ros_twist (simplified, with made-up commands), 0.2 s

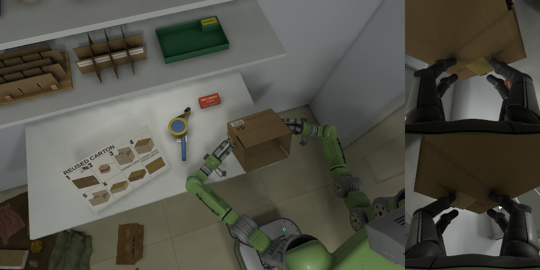R 617 -124 150, 44 89 14, -30 0 95, 58, tips 18 -38 146, 18 37 146, -18 38 147, -18 -38 147. L 614 169 150, 45 -88 15, 30 0 -95, 59, tips 19 38 146, 18 -37 146, -18 -37 147, -18 38 147. Base. Camera 202 477 1335, 39 -16 -91, -36 -93 1

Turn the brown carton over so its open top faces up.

right_twist: {linear: {x: 0.016, y: 0.031, z: -0.064}, angular: {x: 0.06, y: 1.11, z: -0.27}}
right_gripper: {position: 0.064}
right_thumb: {thumb_x: 0.000, thumb_y: 0.000, thumb_z: 0.000}
right_index: {index_x: 0.000, index_y: 0.005, index_z: 0.001}
right_middle: {middle_x: 0.000, middle_y: 0.000, middle_z: 0.000}
right_ring: {ring_x: 0.000, ring_y: 0.000, ring_z: 0.000}
left_twist: {linear: {x: 0.011, y: 0.035, z: -0.065}, angular: {x: -0.05, y: 1.10, z: 0.30}}
left_gripper: {position: 0.063}
left_thumb: {thumb_x: 0.000, thumb_y: 0.000, thumb_z: 0.000}
left_index: {index_x: 0.000, index_y: 0.000, index_z: 0.000}
left_middle: {middle_x: 0.000, middle_y: 0.000, middle_z: 0.000}
left_ring: {ring_x: 0.000, ring_y: 0.000, ring_z: 0.000}
cmd_vel: {linear: {x: 0.000, y: 0.000}, angular: {z: 0.00}}
